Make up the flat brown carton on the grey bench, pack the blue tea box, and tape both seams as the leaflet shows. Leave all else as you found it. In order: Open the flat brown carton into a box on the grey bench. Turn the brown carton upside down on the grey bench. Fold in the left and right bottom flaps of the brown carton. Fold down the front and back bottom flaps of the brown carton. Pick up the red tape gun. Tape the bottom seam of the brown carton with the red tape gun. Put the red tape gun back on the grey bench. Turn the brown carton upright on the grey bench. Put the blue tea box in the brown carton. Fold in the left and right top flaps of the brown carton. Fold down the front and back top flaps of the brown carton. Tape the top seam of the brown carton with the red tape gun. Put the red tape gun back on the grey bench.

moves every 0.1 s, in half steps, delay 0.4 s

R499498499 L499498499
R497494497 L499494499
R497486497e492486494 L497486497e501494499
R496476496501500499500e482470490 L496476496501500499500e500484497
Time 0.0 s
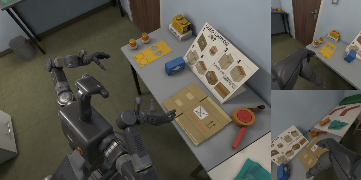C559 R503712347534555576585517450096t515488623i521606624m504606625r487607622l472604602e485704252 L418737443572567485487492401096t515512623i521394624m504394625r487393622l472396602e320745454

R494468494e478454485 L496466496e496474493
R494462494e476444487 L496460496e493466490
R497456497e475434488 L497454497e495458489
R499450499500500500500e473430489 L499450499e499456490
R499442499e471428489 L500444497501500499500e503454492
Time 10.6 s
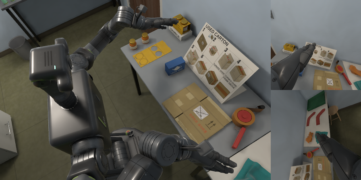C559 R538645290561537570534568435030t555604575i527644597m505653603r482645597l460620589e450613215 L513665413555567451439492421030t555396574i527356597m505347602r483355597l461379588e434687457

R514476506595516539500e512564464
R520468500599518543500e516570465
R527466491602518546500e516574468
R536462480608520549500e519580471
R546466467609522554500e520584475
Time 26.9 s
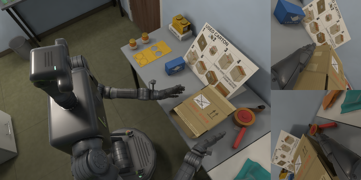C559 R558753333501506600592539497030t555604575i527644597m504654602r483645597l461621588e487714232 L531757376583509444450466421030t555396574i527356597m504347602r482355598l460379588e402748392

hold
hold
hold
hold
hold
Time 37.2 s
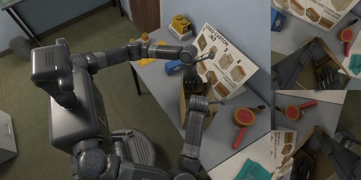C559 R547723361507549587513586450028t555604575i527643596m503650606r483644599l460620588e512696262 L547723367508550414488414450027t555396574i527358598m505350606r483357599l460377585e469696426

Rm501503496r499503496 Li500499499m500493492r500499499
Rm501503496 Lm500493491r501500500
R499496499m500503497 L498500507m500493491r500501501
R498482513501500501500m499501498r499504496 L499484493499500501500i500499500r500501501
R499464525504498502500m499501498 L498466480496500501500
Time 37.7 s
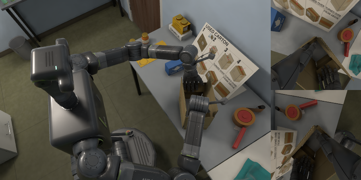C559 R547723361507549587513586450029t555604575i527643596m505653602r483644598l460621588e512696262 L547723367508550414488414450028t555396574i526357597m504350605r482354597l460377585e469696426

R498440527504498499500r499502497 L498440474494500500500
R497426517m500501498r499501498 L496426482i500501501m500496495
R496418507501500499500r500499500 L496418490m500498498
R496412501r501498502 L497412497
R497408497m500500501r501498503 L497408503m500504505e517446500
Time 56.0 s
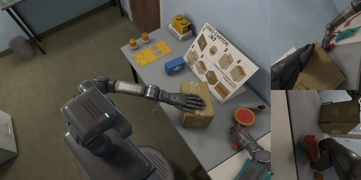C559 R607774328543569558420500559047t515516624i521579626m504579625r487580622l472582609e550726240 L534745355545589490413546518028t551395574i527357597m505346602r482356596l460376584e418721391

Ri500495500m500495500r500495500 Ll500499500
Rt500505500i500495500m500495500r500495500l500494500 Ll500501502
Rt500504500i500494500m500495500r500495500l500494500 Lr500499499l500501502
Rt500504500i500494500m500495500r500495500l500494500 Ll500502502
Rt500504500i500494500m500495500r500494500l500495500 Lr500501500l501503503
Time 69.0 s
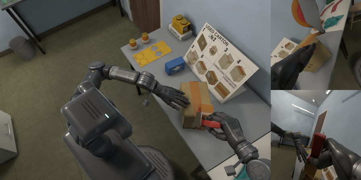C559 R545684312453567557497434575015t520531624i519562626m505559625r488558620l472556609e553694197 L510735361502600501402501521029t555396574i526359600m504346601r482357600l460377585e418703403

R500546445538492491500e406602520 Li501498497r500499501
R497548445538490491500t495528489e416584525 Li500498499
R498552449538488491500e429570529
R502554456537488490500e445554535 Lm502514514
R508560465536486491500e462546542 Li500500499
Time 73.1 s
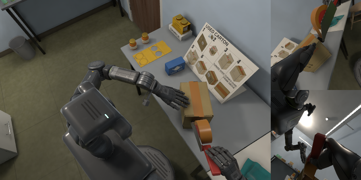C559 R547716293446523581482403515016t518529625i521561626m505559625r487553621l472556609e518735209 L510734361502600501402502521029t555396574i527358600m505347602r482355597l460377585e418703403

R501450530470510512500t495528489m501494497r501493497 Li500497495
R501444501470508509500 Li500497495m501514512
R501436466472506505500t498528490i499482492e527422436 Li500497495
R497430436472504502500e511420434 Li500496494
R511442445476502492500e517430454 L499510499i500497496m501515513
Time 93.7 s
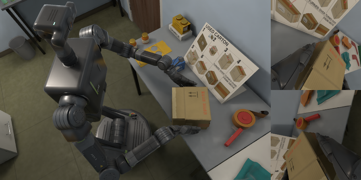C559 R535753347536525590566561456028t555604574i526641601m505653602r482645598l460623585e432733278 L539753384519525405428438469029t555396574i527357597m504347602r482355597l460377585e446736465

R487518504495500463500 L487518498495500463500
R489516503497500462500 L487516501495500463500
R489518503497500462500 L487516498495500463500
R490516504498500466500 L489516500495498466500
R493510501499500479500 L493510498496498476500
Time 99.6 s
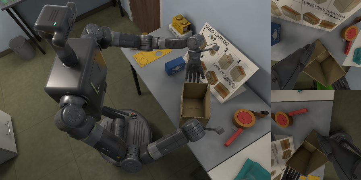C559 R542721342519534592503594465028t555604574i526640601m505653603r482645598l460622586e465717288 L550721386488534407485406468029t555396574i526357597m504347603r482355597l460377585e485709453

L499496501
L499498501m500499498
Lm500499498
Lm500498497
hold
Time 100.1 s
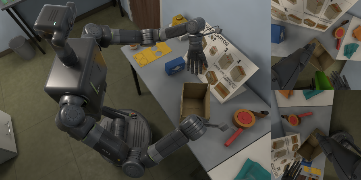C559 R541703340521531593508594467028t555604574i526641601m505653602r482644597l460622586e468709283 L550703388488531406482406471028t555396574i526357597m504347603r482355597l460377585e488703454

R494498500 L496498501m500497496
hold
L497500500
hold
hold
L497498500
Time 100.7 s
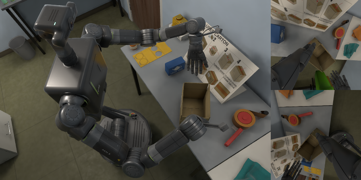C559 R541703340521531593508594467028t555604574i526641601m505653602r482644597l460622586e468709283 L550703388488531406482406471028t555396574i526357597m504349605r482355597l460377585e488703454

Lt504502502i500501502
Lt519519512i498509510m500502502r500502503
Lt521547530i496522520m500516512r502511510l502503504
Lt500575544i495531523m500530517r503519516l505507508
Lt458590540i497523515m500539515r504529519l509513513
Lt442573522i498517508r503526514l509515513
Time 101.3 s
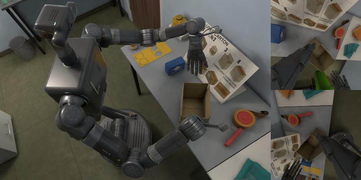C559 R541703340521531593508594467028t555604574i526641601m505653602r482644597l460622586e468709283 L550703388488531406482406471029t558397575i526357598m504349606r482355597l460377585e488703454

Lt457539506m500514502r502519508l506511508
Lt482520497l503506505
Lt491508498
Ll501502501
Lt495502499l501501501
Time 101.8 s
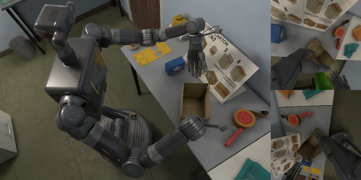C559 R541703340521531593508594467028t555604574i526641601m505653602r482644597l460622586e468709283 L550703388488531406482406471093t530500626i521392623m504391625r487387620l470392599e488703454

L496502507497508489500t498493501i500509501m500505500r500506500l501503502
L494512520497522467500
L491522531497534453500t500493501m500505500r500505500
L489524535497540448500m500505500r500505500l500503502
L489524535496540446500m500505500l500504502
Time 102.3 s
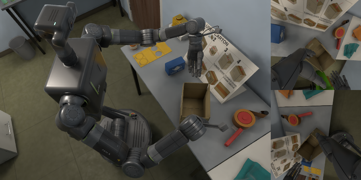C559 R541703340521531593508594467028t555604574i526641601m505653602r482644597l460622586e468709283 L550703388488531406481406472096t515512623i521395624m504393625r487393621l471396602e488704455

L491524534496540446500m500504500
L491526531497540448500
L491524531497538448500r500501500
L489524532497538448500t500499500
L486524532496540446500
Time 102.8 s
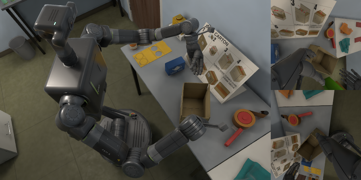C559 R541703340521531593508594467028t555604574i526641601m505653602r482644597l460622586e468709283 L547710396473537411438423487085t515503626i521404625m504402625r487402621l472402605e479711464

L486522532496540446500
L488524534497538448500
L485526536497538448500
L482530542497540448500
L479532545505542451500
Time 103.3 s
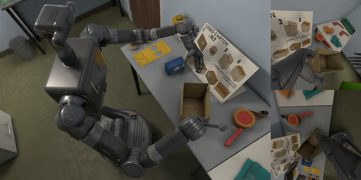C559 R541703340521531593508594467028t555604574i526641601m505653602r482644597l460622586e468709283 L545717404464549421410459515085t515503624i521404625m505403625r487403621l472402606e471716470

L478532546521542458500
L475536552533542463500
L472538554539542466500
L469542557540542467500
L466542560540540467500
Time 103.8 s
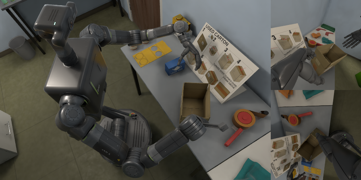C559 R541703340521531593508594467028t555604574i526641601m505653602r482644597l460622586e468709283 L541725415464567435412499547084t515503625i521404625m505403625r487403621l472402606e465719474

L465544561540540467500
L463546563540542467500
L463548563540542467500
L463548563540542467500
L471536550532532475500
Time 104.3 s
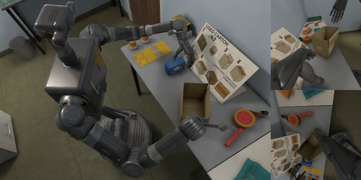C559 R541703340521531593508594467028t555604574i526641601m505653602r482644597l460622586e468709283 L534737432471593475435500576084t515503625i521404625m504403625r487403621l472402606e461714483

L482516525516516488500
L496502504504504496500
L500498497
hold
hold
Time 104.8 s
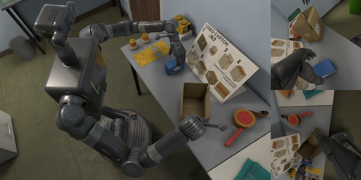C559 R541703340521531593508594467028t555604574i526641601m505653602r482644597l460622586e468709283 L526749448494599512461486591084t515503625i521404625m505403625r487403621l472402606e452712491

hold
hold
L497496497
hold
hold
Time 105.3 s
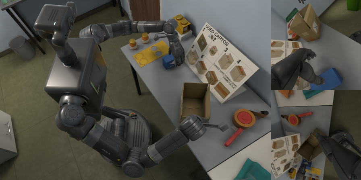C559 R541703340521531593508594467028t555604574i526641601m505653602r482644597l460622586e468709283 L526749448495599513461486591084t515503625i521404625m504403625r487403621l472402606e452712491

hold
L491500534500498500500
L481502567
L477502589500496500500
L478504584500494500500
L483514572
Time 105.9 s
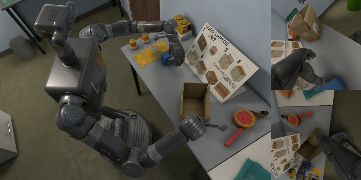C559 R541703340521531593508594467028t555604574i526641601m505653602r482644597l460622586e468709283 L526749449494599512461486591084t515503625i521403625m505403625r487403621l472402606e451711492

L486526555
L492540530500498500500
L496550510
L497550497
L497542497
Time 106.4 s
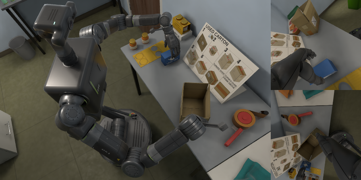C559 R541703340521531593508594467028t555604574i526641601m505653602r482644597l460622586e468709283 L521752469494599512458487590084t515503625i521403625m504403625r487403621l472402606e441706499

L497524497
hold
L499498499
hold
hold
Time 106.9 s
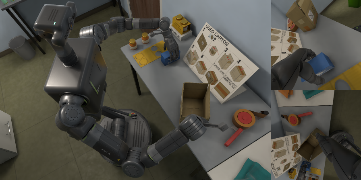C559 R541703340521531593508594467028t555604574i526641601m505653602r482644597l460622586e468709283 L520764470494599512457487589084t515503625i521403625m505403625r487403621l472402606e440710498

hold
hold
L499496499
hold
hold
L499496499
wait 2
L499498499t500496500i500507500m499505500r500506500l500502501
hold
Lt500496500i500506500m500505500r500506500l500502501
Lt500496500i500506500m500505500r500506500l500504502
Lt500496500i500507500m500505500r500505500
Lt500496500i500506500m500505500r500505500l500504502
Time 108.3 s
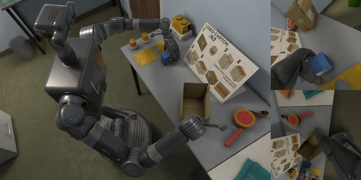C559 R541703340521531593508594467028t555604574i526641601m505653602r482644597l460622586e468709283 L521764470494599512457487589082t515502625i521405625m504404625r487404621l472403606e440710497

Lt500496500i500506500m500505500r500505500l501503501
Lt500496500i500500501m500505500r500505500l501504501
Lt500496500i500499500m500505500r500505500l500504500
Lt500496500m500505500r500505500l500503500
Lt500496500m500505500r500501500l499500499
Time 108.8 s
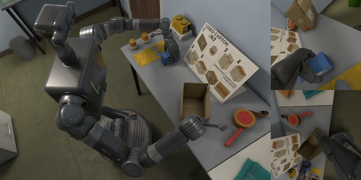C559 R541703340521531593508594467028t555604574i526641601m505653602r482644597l460622586e468709283 L521764470494599512457487589066t515495625i521416625m504413625r487414621l472408608e440710497

Lt500496500m500505500r500499500l499498498
Lt499500500i500501500m501500500r500500501l499498498
Lt500495499i500504500m500501499r500501500l499504498
Lt500489499i500507500m500502499l500505499
Lt501485499i500507500m500504499r500502499
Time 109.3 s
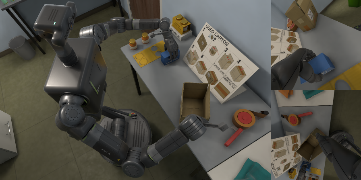C559 R541703340521531593508594467028t555604574i526641601m505653602r482644597l460622586e468709283 L521764470494599512457487589057t516490625i521416625m504420625r487420621l473418611e440710497

Lt500488499m500505499
Lt500486498i500508499m500508499r500503500l500503500
L497476497
L499436499
L499404496
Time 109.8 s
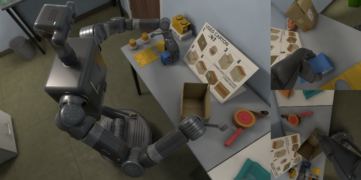C559 R541703340521531593508594467028t555604574i526641601m505653602r482644597l460622586e468709283 L521764470494599512457487589052t516487624i521420625m504420625r487420621l473421609e440710497

L500396489
L501400477500502497500
L504404463499506496500
L507410449497510494500
L510414435497512494500
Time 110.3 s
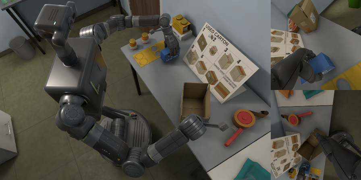C559 R541703340521531593508594467028t555604574i526641601m505653602r482644597l460622586e468709283 L521751470494599512457486589051t516487624i521421625m504421625r487421622l473423609e441705500

L510418427496512493500
L510418421496512493500t499485499r500502500
L512422420496512493500
L510430418496512493500
L512440414496514493500
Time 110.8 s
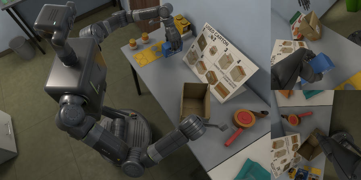C559 R541703340521531593508594467028t555604574i526641601m505653602r482644597l460622586e468709283 L523728458499599511463489592051t516487624i521421625m504421625r487421622l473423609e450701499

L513450410499516493500
L515462403500516494500
L515474397502516496500
L517482393503518494500t498485498r501503500
L517486393504518496500
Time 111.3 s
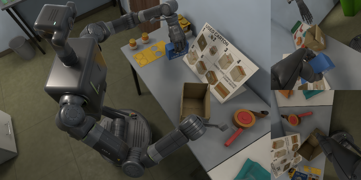C559 R541703340521531593508594467028t555604574i526641601m505653602r482644597l460622586e468709283 L527711438506600508474494596051t516487625i521421625m504421625r487421622l473423609e466701489

L517490390504518496500
L517492390503518494500
L515492391503518494500
L517490393503518494500
L518490392503518494500
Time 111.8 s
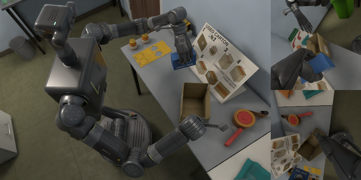C559 R541703340521531593508594467028t555604574i526641601m505653602r482644597l460622586e468709283 L533707411511599509488492599051t516487625i521421625m504421625r488422622l473423609e482700471

L518490392502518496500
L515490391502518496500
L515490394503518494500e526458414
L512492417503514494500e520456440
L505494456e511472471
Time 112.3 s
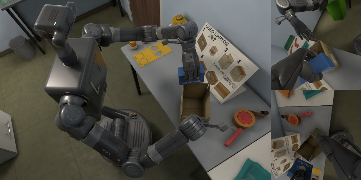C559 R541703340521531593508594467028t555604574i526641601m505653602r482644597l460622586e468709283 L538705384516598510504489599051t516487625i521421625m504421625r488422622l473423609e493695449

L500496492499502499500e503492494
hold
hold
hold
hold
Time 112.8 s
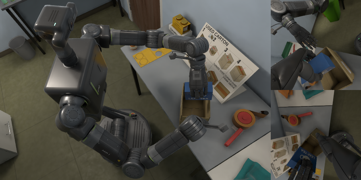C559 R541703339521531593508594467028t555604574i526641601m505653602r482644597l460622586e468710283 L542704364519597511515486598051t516487625i521421625m504421625r488422622l473423609e498687436

L497498503
hold
L497498506
hold
hold
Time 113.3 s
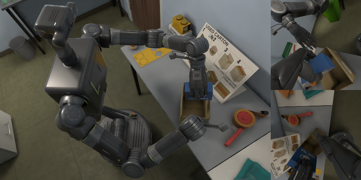C559 R541703339521531593508594467028t555604574i526641601m505653602r482644597l460622586e468710283 L542704364520598510515487598051t516487625i521421625m504421625r488422622l473423609e498688436

hold
L497508500496504493500
L496522498492508488500
L494538503492506488500
L494546503496502493500
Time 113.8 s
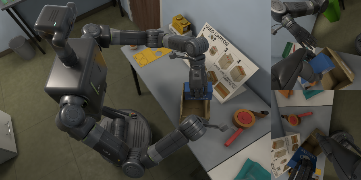C559 R541703339521531593508594467028t555604574i526641601m505653602r482644597l460622586e468710283 L542704365520598510515487598051t516487625i521421625m504421625r488422622l473423609e497688437

L491540503501500504500
L489530503502500514500
L496530501504500518500
L506540500504500518500
L513556499504500518500
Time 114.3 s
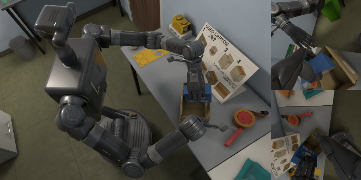C559 R541703340521531593508594467028t555604574i526641601m505653602r482644597l460622586e468710283 L542713364526596505518490598051t516487625i521421625m504421625r488422622l473423609e495695440

L513570499502500517500
L507586499
L503594500
L499600501
L497600503500500500500
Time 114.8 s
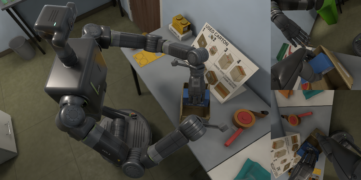C559 R541703339521531593508594467028t555604574i526641601m505653602r482644597l460622586e468710283 L542724364510599508520490598051t516487625i521421625m504421625r488422622l473423609e494697435

L497594503
L499582501
L499562501
L497544500t499489499i500505500m501505499r500502499
L497520500t499496500i500502500m500502500r500501500
